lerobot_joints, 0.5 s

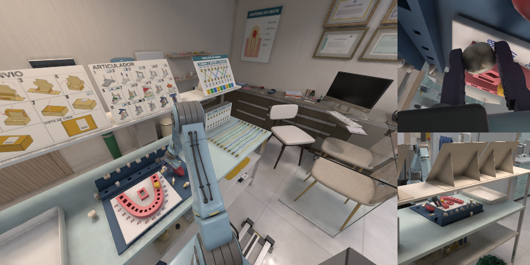R joints 25 39 2 110 41 46 -12, 559 -99 75, 27 47 -84, -86 -28 -43, 28. Torso joints 509. Base. Camera 5 124 696, 61 -57 -56, -68 -73 0
{"j1.pos": 24.8, "j2.pos": 38.7, "j3.pos": 2.4, "j4.pos": 110.1, "j5.pos": 41.3, "j6.pos": 46.3, "j7.pos": -12.4, "grip.pos": 39, "t1.pos": 509.2, "forward.pos": 0.0, "left.pos": 0.0, "turn_left.pos": 0.0}

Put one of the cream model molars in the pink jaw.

{"j1.pos": 34.2, "j2.pos": 38.0, "j3.pos": 16.3, "j4.pos": 112.4, "j5.pos": 36.2, "j6.pos": 42.9, "j7.pos": -47.5, "grip.pos": 0, "t1.pos": 509.2, "forward.pos": 0.0, "left.pos": -0.1, "turn_left.pos": 0.0}
